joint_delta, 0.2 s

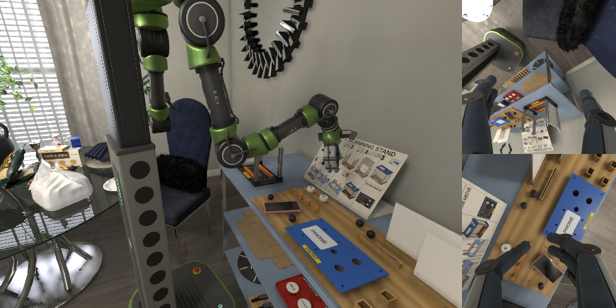R joints 25 6 113 13 -85 136, 499 -425 242, -3 -26 -96, -95 -28 11, 26, tips 0 -22 145, 12 21 146, -12 21 146. L joints 81 8 122 44 -109 159, 241 561 323, 16 -29 -94, 88 48 0, 126, tips 0 75 145, 12 -74 147, -12 -74 147. Torso joints 761. Base. Camera -252 -845 582, 53 78 -34, 82 -57 -2

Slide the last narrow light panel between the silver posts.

R588539445504510477501t500500500i500501500m500500500 B500500500
